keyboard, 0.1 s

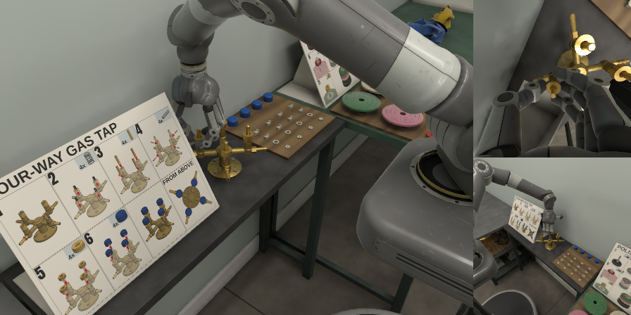R -99 615 891, 0 100 0, 98 0 -17, 23, tips 0 -22 175, 30 10 174, 0 24 178, -30 9 174. Base. Camera 727, 0 61 79, 100 0 0

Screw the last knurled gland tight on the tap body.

> f1 s1 e2 x15
